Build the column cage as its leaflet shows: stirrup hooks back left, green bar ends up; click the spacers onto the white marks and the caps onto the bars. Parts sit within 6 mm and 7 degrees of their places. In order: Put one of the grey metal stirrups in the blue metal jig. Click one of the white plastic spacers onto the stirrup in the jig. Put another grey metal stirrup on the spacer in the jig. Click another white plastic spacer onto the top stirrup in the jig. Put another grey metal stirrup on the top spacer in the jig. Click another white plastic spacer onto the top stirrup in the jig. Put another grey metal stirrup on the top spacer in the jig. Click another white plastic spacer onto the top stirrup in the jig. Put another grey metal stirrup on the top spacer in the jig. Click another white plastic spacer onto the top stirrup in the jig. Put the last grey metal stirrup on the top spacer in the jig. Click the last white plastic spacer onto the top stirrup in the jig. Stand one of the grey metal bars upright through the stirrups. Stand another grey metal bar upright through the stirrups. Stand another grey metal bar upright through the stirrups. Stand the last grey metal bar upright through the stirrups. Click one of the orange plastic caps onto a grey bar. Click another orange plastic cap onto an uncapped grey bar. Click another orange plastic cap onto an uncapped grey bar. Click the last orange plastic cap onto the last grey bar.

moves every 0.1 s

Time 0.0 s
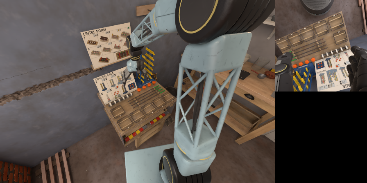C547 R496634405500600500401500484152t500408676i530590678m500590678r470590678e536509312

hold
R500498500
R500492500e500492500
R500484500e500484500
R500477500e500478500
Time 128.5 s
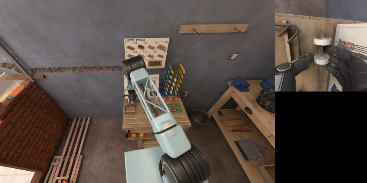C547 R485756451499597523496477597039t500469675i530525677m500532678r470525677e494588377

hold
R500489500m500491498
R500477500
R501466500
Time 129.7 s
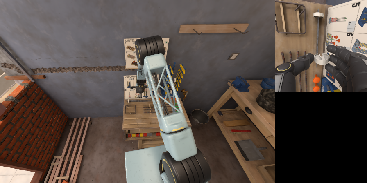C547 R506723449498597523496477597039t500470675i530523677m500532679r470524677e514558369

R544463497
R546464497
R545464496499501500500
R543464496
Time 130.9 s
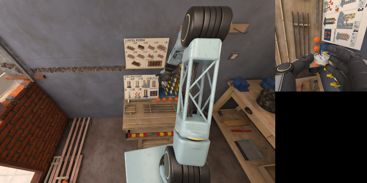C547 R563678444497597525496475597039t500470675i530523677m500532679r470524677e553528347

R554483502502500499500
R555490504502500500500
R555495506502500500500
R555498508502500499500
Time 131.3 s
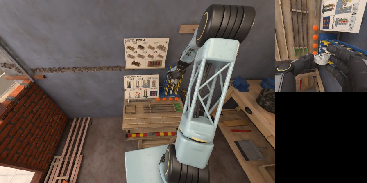C547 R583673445497596527495473596039t500470675i530523677m500532679r470524677e565528345

R551500512
R539500523
R525500535i500499500m500490498r500499500
R510500546
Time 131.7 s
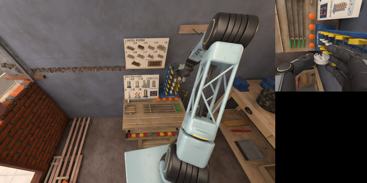C547 R602673453498596528495472596039t500470675i530523677m500532679r470523677e574535350

R501500551501500499500
R497500546
R498500537
R499500520
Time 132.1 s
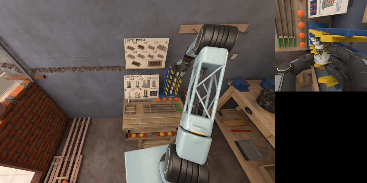C547 R603673473498596528495472596039t500470675i530523677m500532679r470523677e573545360

R499500507
hold
R499499499
R499502500
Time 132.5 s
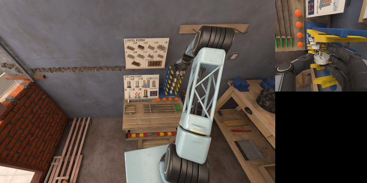C547 R603673475499596529495471596039t500470675i530523677m500532679r470523677e573546362

R499510502
R500518504
R501521503t500508499m500489497
R502517502t500506499m500492498
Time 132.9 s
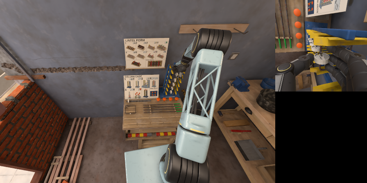C547 R602679476499596529495471596039t500470675i530523677m500532679r470523677e574550364

R501509500t500502500m500497500
Rt500499500m500501500
Ri500501500r500501500
Rt500499500i500502500r500502500
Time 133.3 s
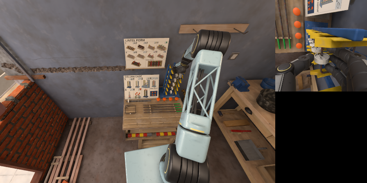C547 R603681477499596529495471596042t500469676i530523677m500534679r470523677e574551365

Rt500498500m500501500
Rt500496500i500504500m500503500r500504500
Rt500494499i500508500m500505499r500508500
Rt500495500i500509501m500503499r500509501
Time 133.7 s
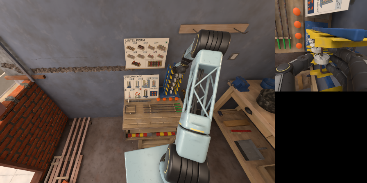C547 R603682477499596529495471596047t500465676i530527677m500536679r470527677e574551365

Rt500498500i500507501m500499499
hold
Ri500502500r500502500
hold
Ri500501500m500499500
hold
R500499500
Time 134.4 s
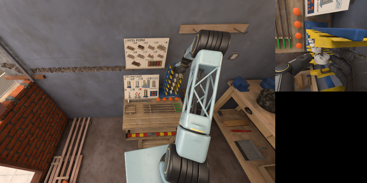C547 R603682477499596529495471596048t500463676i530534678m500535678r470534678e574551365

R500493498501501500500
R500487497t500501500i500499500m500498500r500498500
R500483496502500500500t500505500i500495500m500495500r500495500
R500484496t500508500i500492500m500492500r500492500
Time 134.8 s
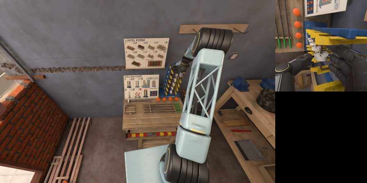C547 R603677476499595531495469595045t500464676i530533678m500533678r470533678e574548363

R500488498t500511500i500489500m500490500r500490500
R500494499t500512500i500489500m500489500r500489500
R499498500t500508500i500494500m500493500r500493500
Rt500508498i500496499m500495499r500496499
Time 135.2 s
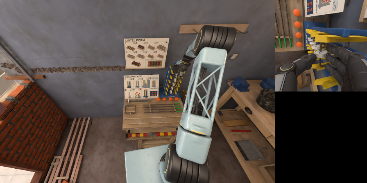C547 R603674475499595531495469595024t500475676i530522678m500523678r470522678e574546361

Rt500501500i500499500m500499500r500499500
R500500500501500500500t500502500i500496500m500496500r500496500
R500500500t500506498i500497499m500496499r500497499
Rt500519493i500491497m500490497r500490497
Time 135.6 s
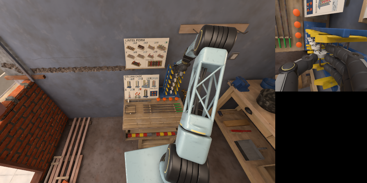C547 R603674475499595532495468595015t500480675i530518678m500518678r470518678e574545360

Rt500501501i500499501m500499501r500499501
Rt500502500i500499500m500498500r500499500
Rt500492504i500502502m500503502r500503502
hold
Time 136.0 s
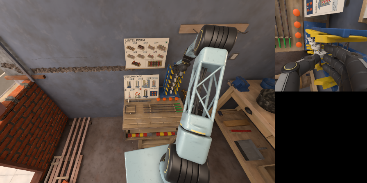C547 R603674475499595532495468595006t500485674i530516677m500515678r470515677e574545360

Ri500501501
R500502500m500501500
R500504501
R500505501
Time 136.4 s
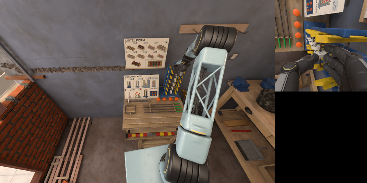C547 R603675475499595532495468595012t500482676i530517678m500517678r470517678e574546361

R500506501
R500509500
R500512500
R500516500499500501500
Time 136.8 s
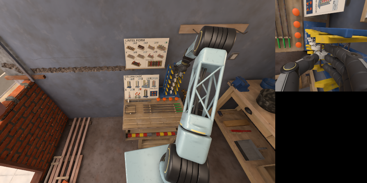C547 R603676476499595533495467594015t500482675i530517678m500520679r470517678e575547362

R499518501t500498501m500496499
R499520501m500494499
R499521501t500496502m500493499
R499521502i500499500m500496499r500499500
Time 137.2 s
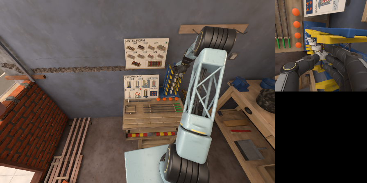C547 R603677476499594533495467594015t500484674i530517678m500523678r470517678e575547363

R499522502t500499501i500498499r500497499
Rt500501501i500497499
Rt500500501
hold
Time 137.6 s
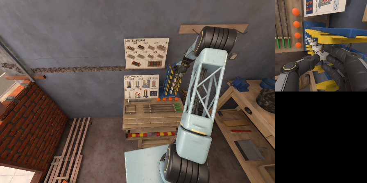C547 R603677476499594533495467594016t500486673i530514677m500525678r470514677e576547363

hold
R498509504t500500501m500496500
R498498504t500500501i500501500m500499500
R498489503t500499500m500501500r500501500
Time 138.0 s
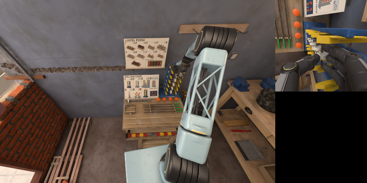C547 R603676475498595532495468595016t500484674i530514677m500524678r470514677e575546361

R499481499t500496502m500501500
R501479487t500499501m500498500e493484487
R503482472t500501500i500499499m500496499r500499499e495476479
R503488457t500497502i500502501m500499501r500502501e499472472
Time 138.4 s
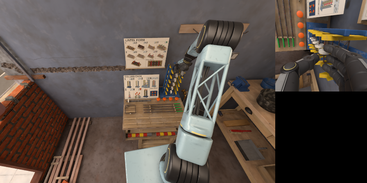C547 R603668468498595532495468595016t500484674i530514677m500522677r470514677e573540356

R502493449m500497501r500503501e502470467
R499500447t500497501i500503501m500496500
R493505450499500500500t500499500i500501500m500498500r500501500
R481513461498500500500i500501500m500496500
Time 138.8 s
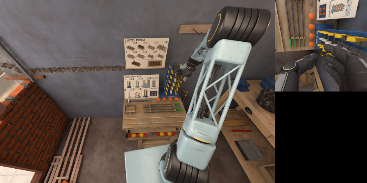C547 R602668449498595532496468595016t500481676i530517678m500520678r470517678e573529343

R468520472
R458526482497500500500
R454528487497500501500
R453527489497500501500
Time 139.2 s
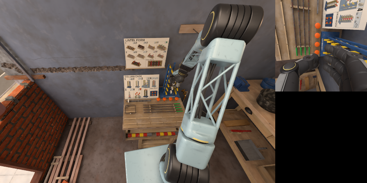C547 R585679439498596529496471596013t500481676i530517678m500517678r470517678e567527343

R453528488
R453528488498500500500
R452528488498500500500
R452527489498500500500
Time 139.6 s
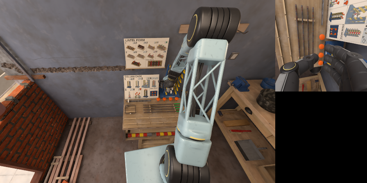C547 R565690434498596526496474596013t500481676i530517678m500517678r470517678e558530348

R453527488498500500500
R453528488498499500500
R453528488
R453528488499500500500
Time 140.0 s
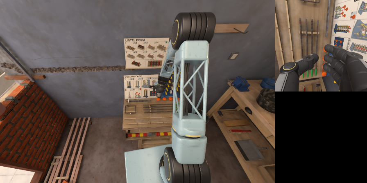C547 R546702429498597524495476597013t500481676i530517678m500517678r470517678e546534354

R452527488
R452527488499500500500
R453527488
R453528488
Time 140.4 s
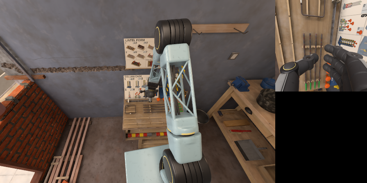C547 R526713424498597523496477597013t500481676i530517678m500517678r470517678e531540359

R453528488
R453528488
R453527488
R453527488500500499500
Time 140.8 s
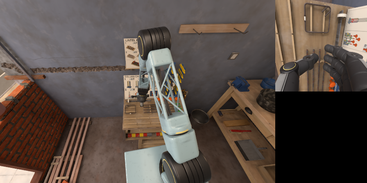C547 R507725419498597523496477597013t500481676i530517678m500517678r470517678e515548363

R453527488
R452528487
R454528487
R460531483
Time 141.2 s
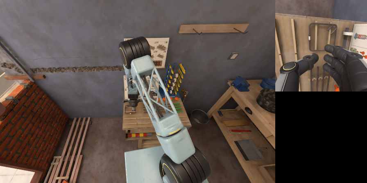C547 R488736414499597523495477597013t500481676i530517678m500517678r470517678e496558362

R467534479
R479533478500500500500
R490526480
R499515488
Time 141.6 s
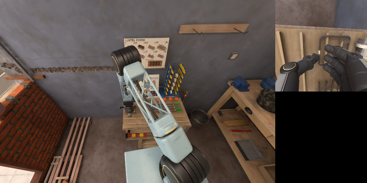C547 R480748406500597523495477597013t500481676i530517678m500517678r470517678e486568363

R501505495
R500500500
hold
R500501500
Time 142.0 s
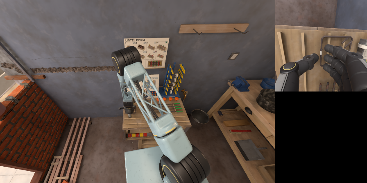C547 R480749405499597523495477597013t500481676i530517678m500517678r470517678e486569364

R501510502
R500519504
R500522505
R500518505
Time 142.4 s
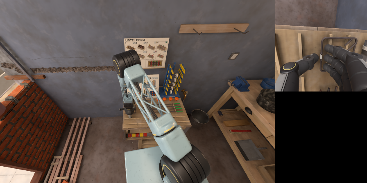C547 R480756407499597523495477597013t500481676i530517678m500517678r470517678e486575367

R501510502
hold
R500502500t500500501i500498500m500498500r500499500
Rt500503501i500495500m500494500r500495500
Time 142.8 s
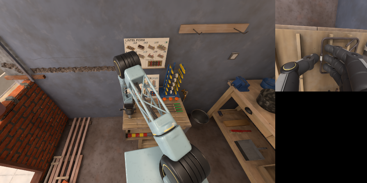C547 R480758407499597523495477597011t500482675i530516678m500516678r470516678e486577369

hold
Rt500504501i500495500m500494500r500495500
Rt500504501i500495500m500494500r500495500
Rt500499500i500495500m500499499r500495500
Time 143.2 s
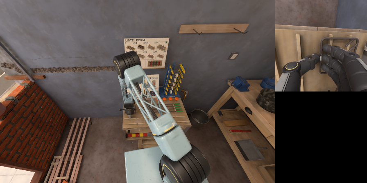C547 R480758407499597523495477597003t500485676i530512679m500511679r470512679e486577369

Rt500506498i500497499m500496498r500497499
Rt500518491i500491496m500489495r500491496
Rt500529484i500486493m500483493r500486493
Rt500531482i500484492m500482492r500484492
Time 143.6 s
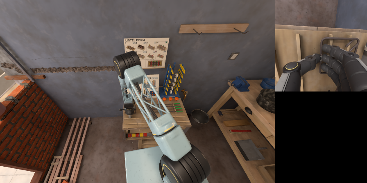C547 R480758407499597523495477597000t500487675i530510678m500510678r470510678e486577368

Rt500531482i500483492m500482492r500483492
hold
Rt500530483
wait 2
R501484500
R504466500
R515454502
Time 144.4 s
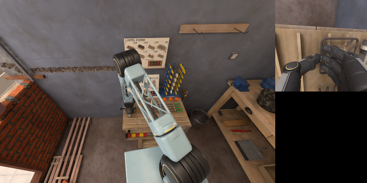C547 R481752407499597523495477597000t500487675i530510678m500510678r470510678e487572366

R528453503499500500500
R539458506
R546463506498500499500
R549466505498500499500
